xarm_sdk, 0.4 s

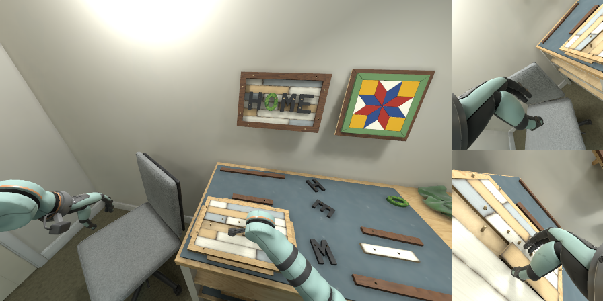R 468 -100 47, 0 -1 -100, 98 -21 0, 42, tips 13 12 105, 18 66 106, 3 66 105. L 412 370 208, 0 0 -100, -98 18 0, 41, tips 13 -12 105, 18 -66 105, 3 -66 106. Base. Head 0 27. Camera 135 2 621, 84 0 -54, 0 -100 0
right.set_servo_cartesian([468.1, -99.8, 46.7, -179.8, 0.4, 77.7])
right.set_gripper_position(438)
right.move_thumb(13.2, 11.9, 104.6)
right.move_index(18.0, 66.1, 105.5)
right.move_middle(3.4, 66.1, 105.4)
left.set_servo_cartesian([412.4, 370.5, 207.5, -179.9, 0.3, -100.1])
left.set_gripper_position(437)
left.move_thumb(12.7, -12.4, 104.6)
left.move_index(18.0, -66.5, 105.5)
left.move_middle(3.2, -66.4, 105.7)
base.move(0.0, 0.0, 0.0)
head.move(-0.1, 27.2)

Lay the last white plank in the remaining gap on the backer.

right.set_servo_cartesian([461.4, -98.6, 38.8, -179.7, 0.0, 77.7])
right.set_gripper_position(437)
right.move_thumb(13.1, 12.1, 104.6)
right.move_index(17.9, 66.0, 105.6)
right.move_middle(3.5, 66.7, 105.4)
left.set_servo_cartesian([412.3, 370.2, 207.6, -179.9, 0.4, -100.1])
left.set_gripper_position(441)
left.move_index(17.9, -66.6, 105.5)
base.move(0.0, -0.1, 0.0)
head.move(0.0, 27.3)
